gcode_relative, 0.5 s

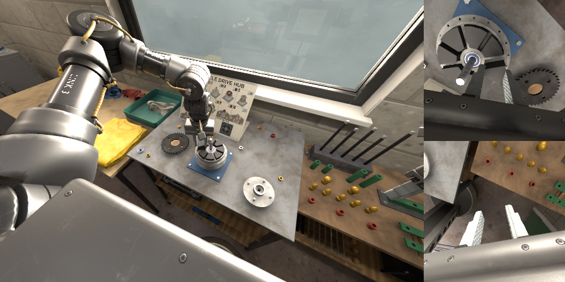R 430 -360 251, 0 0 -100, 54 -84 0, 39. L 476 226 131, 0 0 -100, -31 95 0, 32. Base. Head 22 49. Camera 122 30 605, 61 25 -75, 38 -92 0

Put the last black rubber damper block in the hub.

T2 G91 G1 X-0.2 Y-0.8 Z-19.3 A0.0 B0.0 C0.0 S0.0
